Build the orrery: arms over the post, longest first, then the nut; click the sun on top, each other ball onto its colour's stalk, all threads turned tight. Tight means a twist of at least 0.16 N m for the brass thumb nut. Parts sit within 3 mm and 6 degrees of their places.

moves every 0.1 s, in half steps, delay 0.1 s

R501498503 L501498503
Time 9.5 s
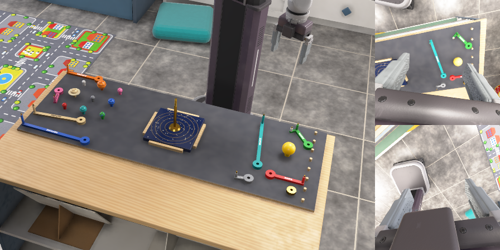C541 R414699705500600500423500563094e449583715 L592711582500600501577500436094e585591611

R501502503 L501502503
R501512503e500514500 L501512503e500514500
R502526501e502528501 L502524501e499528502
R502538501e502538501 L502536501e499538502
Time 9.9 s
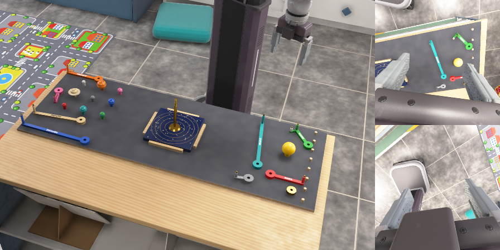C541 R414703705500600500423500563094e449586715 L592715582500600501577501436094e585594611

R501546503e498546499 L502546501e501546498
R501552503e494550499 L501552503e501550494
R501546503e496546498 L501546503e500546496
R501540503e500540500 L499540502e500542500
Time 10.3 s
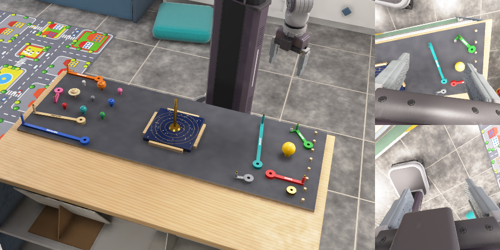C541 R414713705500600500423500563094e448596715 L592725582500600501577500436094e586604610

R501538503e500540500 L501540503e499542502
R502540501e500542500 L501540503e500542500
R502538501e500540500 L502538501e500540500
R501538503e500540500 L501538503e500540500
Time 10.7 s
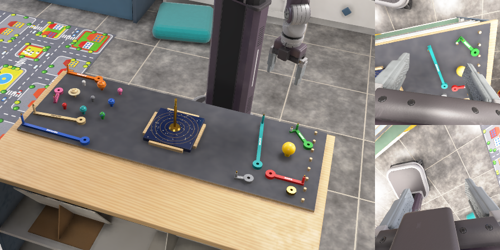C541 R414722705500600500423500563094e448605715 L592734582500600501577500436094e586613610

R501538503e502540501 L501536503e500538500
R499540502e500542500 L501538503e500540500
R502542501e500542500 L501542503e500544500
R502540501e500542500 L500540500e500542500
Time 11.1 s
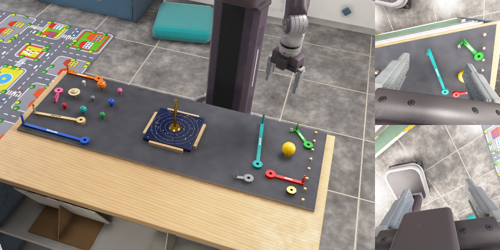C541 R414731705500600500423500563094e448614715 L592743582500600501577501436094e586622610

R501532503e504536502 L500532500e498536504
R501522503e507528503 L501522503e498528508
R501510503 L501508503
hold
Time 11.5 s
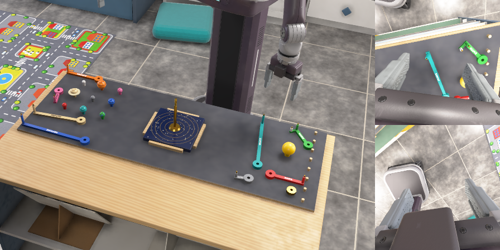C541 R415737705500600500423500563094e449620715 L592748582500600501577500436094e585628612

hold
hold
hold
hold
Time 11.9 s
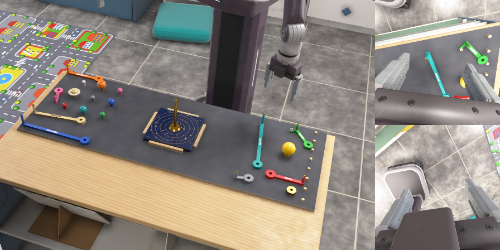C541 R414737705500600500423499563094e449620715 L592748582500600501577500436094e585628611

B506500508
B518499523
B531498539
B542498553
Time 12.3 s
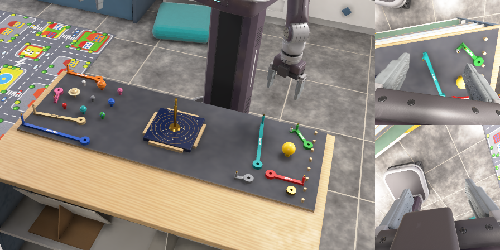C541 R411736693499600500419499558094e444620703 L596748581500600500581500441094e587628609

B549498562
L499502497 B553499567
B551499566
B547499561
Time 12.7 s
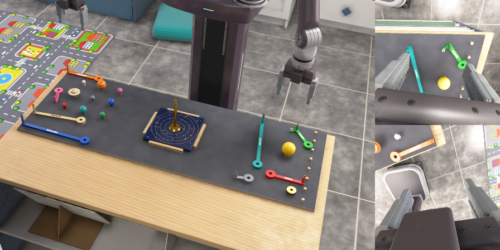C541 R402737648500600500409500542094e434620667 L605749574500600501590500457094e592628601

B540499552
B529499537
B516499520
hold
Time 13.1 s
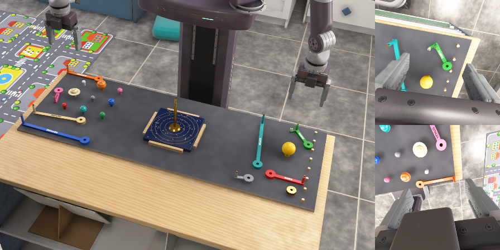C541 R402737621500600501405499531094e431620644 L613749572500600501595501468094e596628598

hold
hold
hold
hold
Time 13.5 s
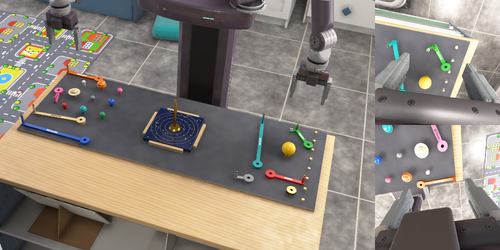C541 R403737623499600500405499531094e431620644 L613748573500600500595500468094e596628598

hold
hold
hold
R508510475500518500493
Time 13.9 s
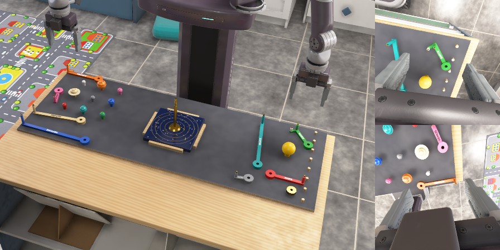C541 R402737622499600500405499531094e431620644 L613749573500600501595500468094e596628598

R516522443500536500484
R522532422500548500500
R523536414498554499490
R525538410498556499500
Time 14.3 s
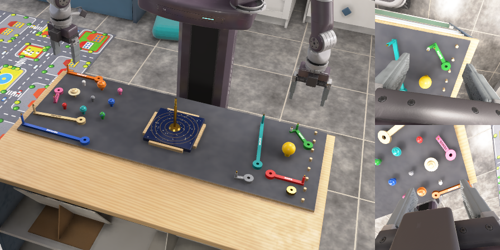C541 R407743607500600501420500560068e432627633 L613749572500600501595500468094e596628597

R526536408498558499491
R527538406497560501500
R527538406497560501490
R524538407498558499500
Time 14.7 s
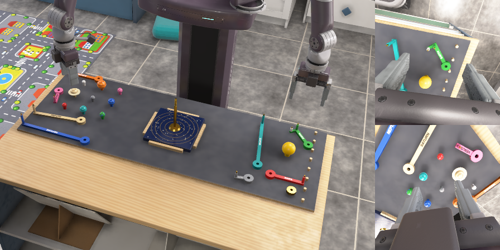C541 R412752586500600500453499588049e435638620 L613749572500600501595500468094e596628598

R524538407498558499491
R526538408497558501500
R526536408497558501491
R527536406497558501500
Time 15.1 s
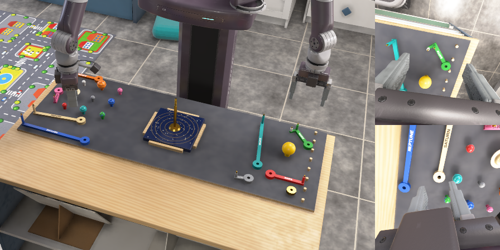C541 R418760566500600501495499600031e440653609 L613749572500600501595500468094e596628598

R524536412497556501495
R519530427498546499500
R514522447498534499500 L499498502
R507510472497518501500
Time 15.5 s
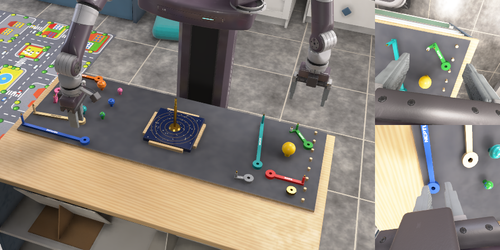C541 R422767550500600501529499596026e444670603 L613749572500600501595501468094e596628598

hold
hold
hold
hold
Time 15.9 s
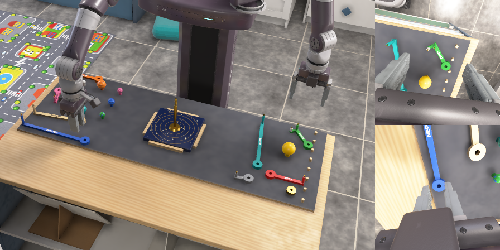C541 R423767549500600500531500595026e444671603 L613749572500600501595501468094e596628598

hold
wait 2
R498496504
hold
hold
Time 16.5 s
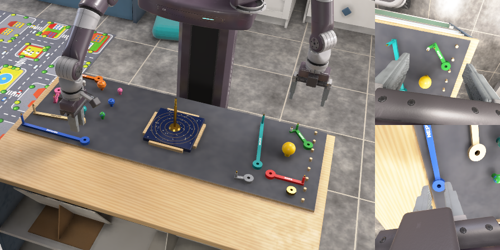C541 R422767549500600500531500595026e444671603 L613749572500600501595501468094e596628598

hold
R488518507
R477538511500502500500
R480552510
R488554506
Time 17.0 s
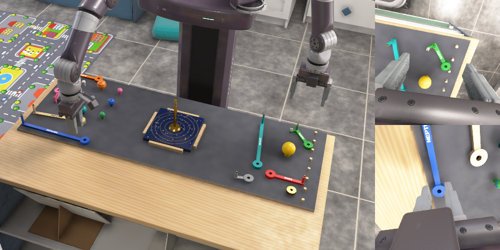C541 R419772550500600500532500595026e442678604 L613749572500600501595501468094e596628598

R496550505500500500500
R498534504
R499516502
hold
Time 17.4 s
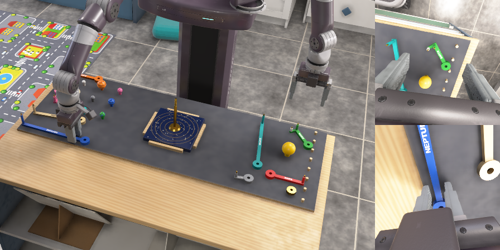C541 R418782551500600501532499595026e442688605 L613749572500600501595501468094e596628598

hold
hold
R499498502500500500474
hold
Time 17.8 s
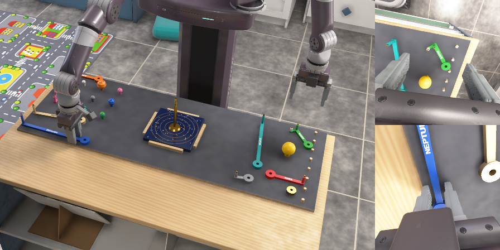C541 R418782551500600500532500595022e442688605 L613749572500600501595501468094e596628598

hold
hold
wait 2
R501478503
R501456503500496500500
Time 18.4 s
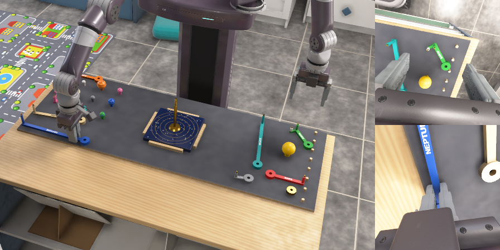C541 R418781551500600500532500595011e442686604 L613749572500600501595501468094e596628598

R505442504500480500500
R510440507500462500500
R522444510501446498500
R533448514501434498500
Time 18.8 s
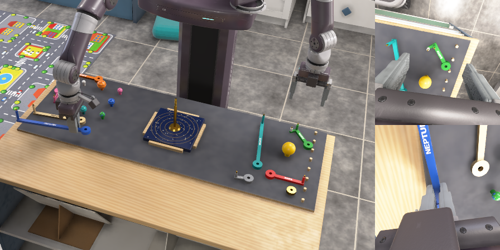C541 R421769552500600500506500600011e443671604 L613749572500600501595501468094e596628598

R543454516500430500500
R549460519500428500500
R552464520501426498500
R552468520503426499500
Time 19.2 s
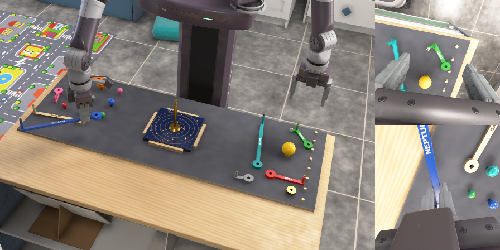C541 R431760555500600499454500589011e448656604 L613749572500600501595501468094e596628598

R555470520503428499500
R555474520501430498500
R556476522501428498500
R557476520500426500500
